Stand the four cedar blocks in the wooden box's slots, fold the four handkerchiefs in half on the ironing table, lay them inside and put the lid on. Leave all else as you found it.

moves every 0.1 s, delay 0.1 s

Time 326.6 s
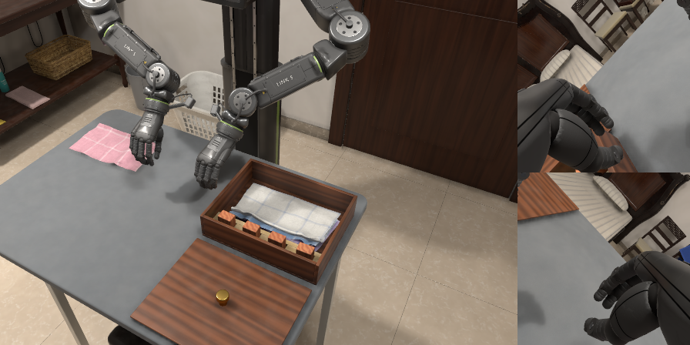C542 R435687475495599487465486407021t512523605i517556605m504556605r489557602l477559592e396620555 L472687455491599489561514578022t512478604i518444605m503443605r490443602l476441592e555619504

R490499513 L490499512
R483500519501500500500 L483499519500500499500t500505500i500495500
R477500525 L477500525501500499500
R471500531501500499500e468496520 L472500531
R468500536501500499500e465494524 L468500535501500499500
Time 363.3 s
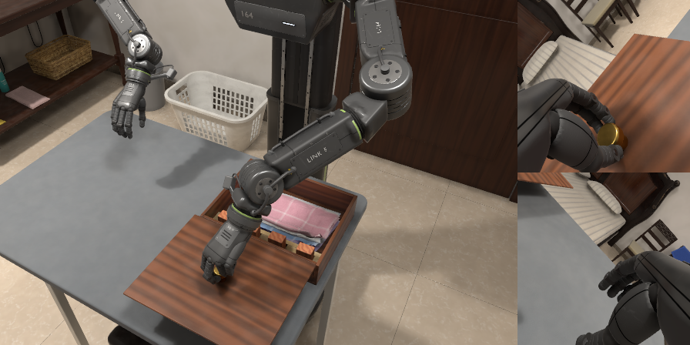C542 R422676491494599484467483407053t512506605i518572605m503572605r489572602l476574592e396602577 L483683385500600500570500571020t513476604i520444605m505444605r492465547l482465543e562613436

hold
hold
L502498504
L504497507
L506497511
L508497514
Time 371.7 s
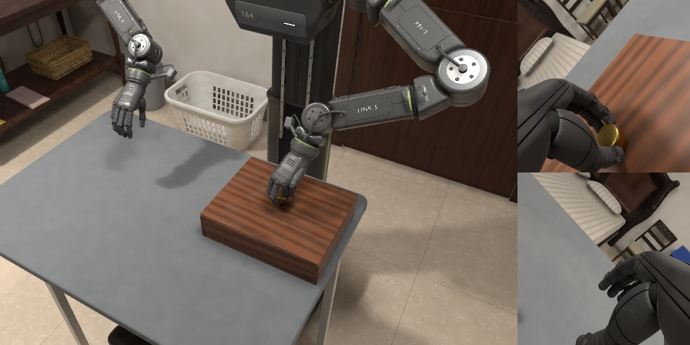C542 R422676491494599484467483407053t512506605i518572605m503572605r489572602l476574592e396602577 L515688441498600501569501572023t513479605i521444605m506443606r491464547l482465543e602616450

Lt500501500i500498500m500498500
Lt500505500i500495500m500495500r500500501l500500501
Lt500510500i500490500m500491500r500500503l500502502
Lt500511500i499489500m500489500r500501503l501503503
Lr500502505l500501503
Lm500496499l500500503
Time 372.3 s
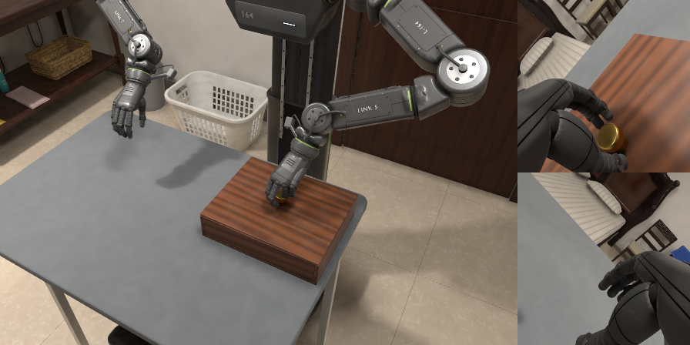C542 R422676491494599484467483407053t512506605i518572605m503572605r489572602l476574592e396602577 L515688441498600501569501572045t513489605i520432605m506432606r491465550l482467546e602616450

Lr500499503l501500502
Lr500500502l501501502
Lr500500502l501500502
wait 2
L501499501t500505500i500495500m500495500
L501497501t500511500i500489500m500489500
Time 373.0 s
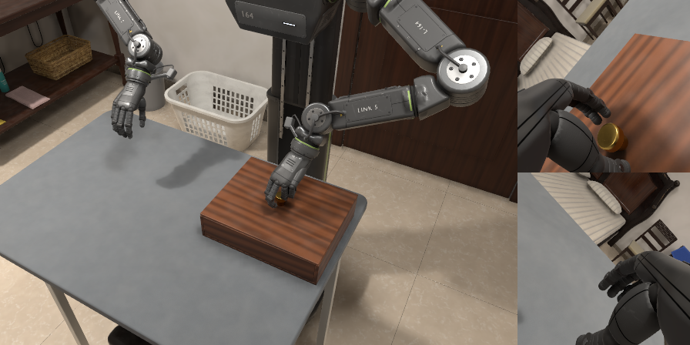C542 R422676491494599484467483407053t512506605i518572605m503572605r489572602l476574592e396602577 L515688441498600501569501572050t513492605i520430605m506430605r491466555l482467550e602616450

L500493501t500515499i500485499m500485500
L500488501t500514498i500486499m500486500
L500483501
L501480500
L502479499t500502500
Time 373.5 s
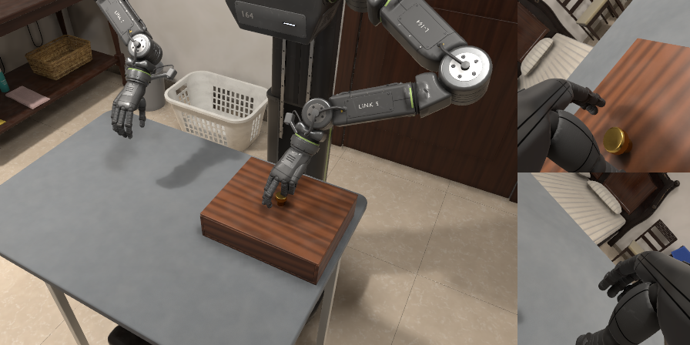C542 R422676491494599484467483407053t512506605i518572605m503572605r489572602l476574592e396602577 L515683442498600501569501572081t513509603i520411604m506411605r491466555l482467550e604613450

L503480498
L504481496
L505482493
L507483491
L509484489
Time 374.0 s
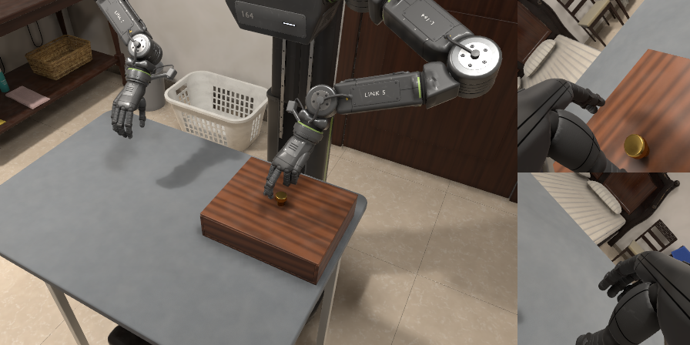C542 R422676491494599484467483407053t512506605i518572605m503572605r489572602l476574592e396602577 L517674439498600501569501572081t512511603i520411604m506411605r491466555l482467550e607609450

L510485488
L510485488
L510485488
L510485488
L509485488
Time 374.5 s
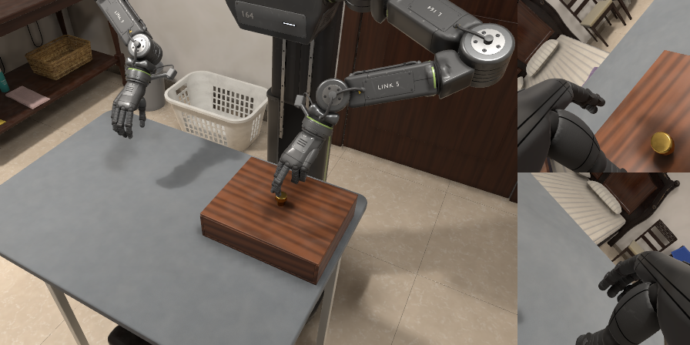C542 R422676491494599484467483407053t512506605i518572605m503572605r489572602l476574592e396602577 L521667433498600501570501572081t512511603i520411604m506411605r491466555l482467550e611604453

L509486489
L508488490
L507490492
L505492494
L504494496
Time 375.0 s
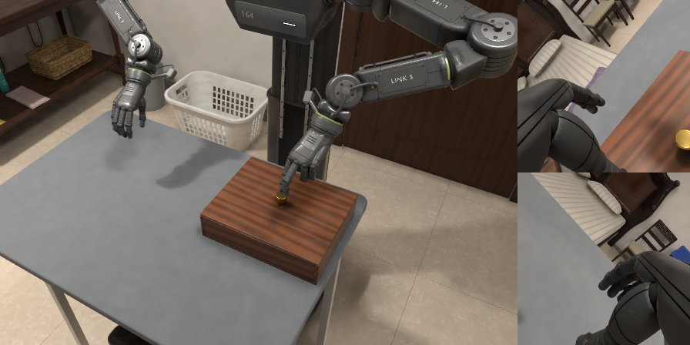C542 R423676491494599484467483407053t512506605i518572605m503572605r489572602l476574592e396602577 L524663429498600501570501572081t512511603i520411604m506411605r491466555l482467550e614600455

L502496498
hold
hold
hold
hold
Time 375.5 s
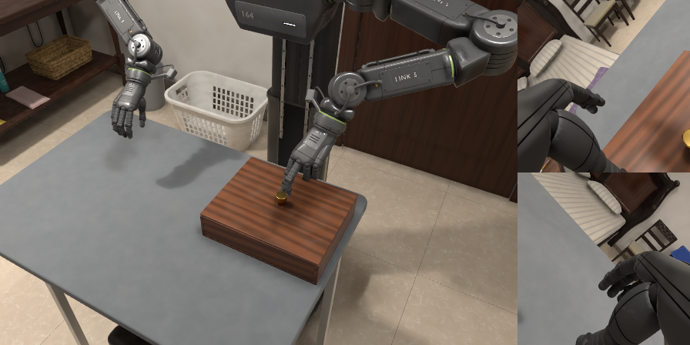C542 R422676491494599484467483407053t512506605i518572605m503572605r489572602l476574592e396602577 L524661428498600501569501572081t512511603i520411604m506411605r491466555l482467550e615600455

hold
L500500501
hold
hold
hold
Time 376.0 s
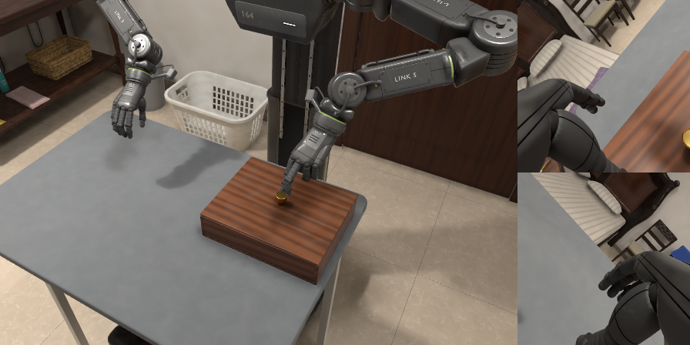C542 R422676491494599484467483407053t512506605i518572605m503572605r489572602l476574592e396602577 L524662428498600501569501572081t512511603i520411604m506411605r491466555l482467550e615600455

done
